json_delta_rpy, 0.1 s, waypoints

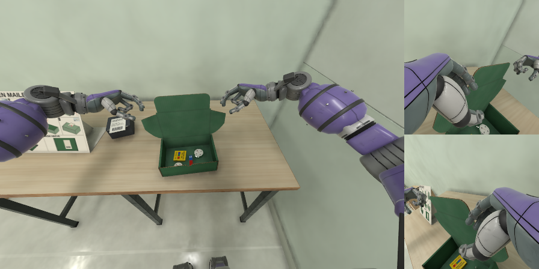R 489 -164 279, -26 79 -55, 92 38 11, 35, tips 15 22 125, 24 72 126, 6 72 125, -11 40 66. L 496 167 282, -30 -79 -54, -89 43 -14, 36, tips 15 -21 124, 24 -73 125, 7 -72 125, -10 -40 66. Base. Camera 87 -11 571, 68 -9 -73, -14 -99 0

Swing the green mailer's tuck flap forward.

{"right": {"position": {"x": 54.4, "y": 26.4, "z": 13.1}, "rotation": {"roll": 16.4, "pitch": 13.6, "yaw": -9.3}, "grip": 0.36, "thumb": {"thumb_x": 0.0, "thumb_y": 0.0, "thumb_z": 0.1}, "index": {"index_x": 0.0, "index_y": -0.7, "index_z": -0.4}, "middle": {"middle_x": 0.0, "middle_y": -0.4, "middle_z": -0.4}, "ring": {"ring_x": 0.8, "ring_y": -0.1, "ring_z": -0.7}}, "left": {"position": {"x": 49.5, "y": -21.8, "z": 10.0}, "rotation": {"roll": -14.5, "pitch": 15.7, "yaw": 11.8}, "grip": 0.37, "thumb": {"thumb_x": 0.1, "thumb_y": -0.3, "thumb_z": 0.0}, "index": {"index_x": 0.0, "index_y": 1.0, "index_z": -0.7}, "middle": {"middle_x": 0.0, "middle_y": 0.4, "middle_z": 0.0}, "ring": {"ring_x": 0.0, "ring_y": -0.1, "ring_z": -0.3}}, "base": {"forward": 0.0, "left": -0.1, "turn_left": 0.0}}
